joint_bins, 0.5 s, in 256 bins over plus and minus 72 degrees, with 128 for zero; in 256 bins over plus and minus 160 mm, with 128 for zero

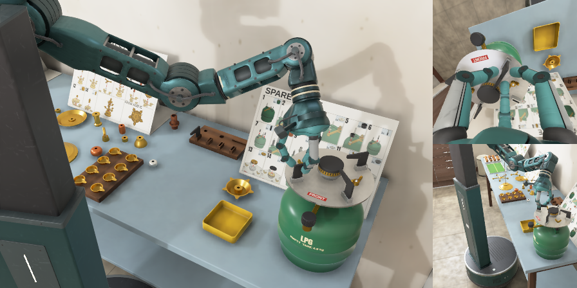R joints 82 56 59 -43 -97 -119, 77 -585 310, -8 -3 -100, 91 41 -9, 24, tips 0 -22 152, 17 10 152, -17 10 152. Torso joints 743. Base. Camera -685 -510 928, 79 13 -61, 16 -99 0

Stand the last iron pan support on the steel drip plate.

126 127 138 128 122 121 44 128 128 128 129 129 128 128 128 128 128 128 128 128
